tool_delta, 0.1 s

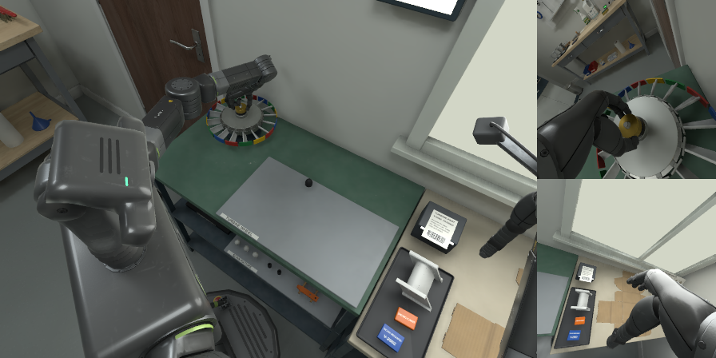R 346 402 202, 0 100 0, 87 0 50, 96, tips 15 -12 123, 21 106 124, 4 106 125, -13 107 122, -28 104 102. L -120 812 955, 0 100 0, 97 0 -26, 39, tips 16 -21 124, 24 -75 126, 6 -75 125, -10 -41 64, -21 -40 58. Base. Camera 943, -1 80 59, 100 1 0

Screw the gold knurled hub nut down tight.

R500500500 L500501500500500535484t500485496i499510498m499508498r500500497l501500498 B500500500
